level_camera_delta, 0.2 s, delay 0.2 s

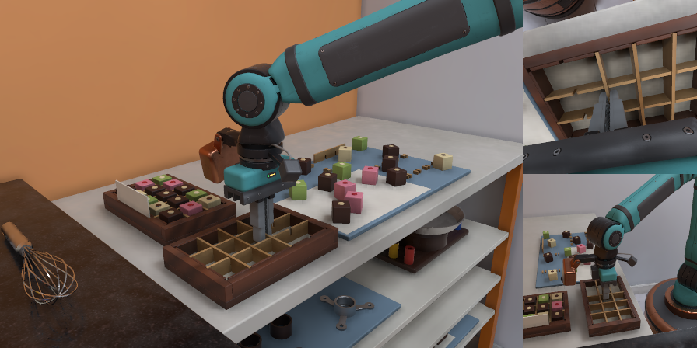R -8 336 653, 0 100 0, -73 0 -68, 3. Camera 371, -1 34 94, 100 3 0

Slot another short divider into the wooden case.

R500503500499500500513
